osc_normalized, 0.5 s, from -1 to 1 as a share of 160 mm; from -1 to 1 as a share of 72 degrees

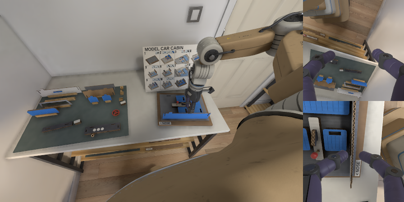R 286 -393 135, -5 2 -100, -86 52 5, 17, tips 0 -17 146, 0 16 147. L 179 297 503, 0 1 -100, 4 100 1, 60, tips 0 39 146, 0 -38 146. Base. Head -31 52. Camera 79 -40 650, 53 -32 -78, -52 -85 0

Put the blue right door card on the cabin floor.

[-0.007, -0.004, 0.001, 0.000, 0.000, 0.000, 0.73, 0.000, 0.000, 0.000, 0.000, 0.000, 0.000, -0.010, -0.005, 0.002, 0.001, -0.002, 0.000, 0.04, 0.000, 0.000, 0.000, 0.000, 0.000, 0.000, 0.028, 0.011, 0.009, 0.000, 0.000]
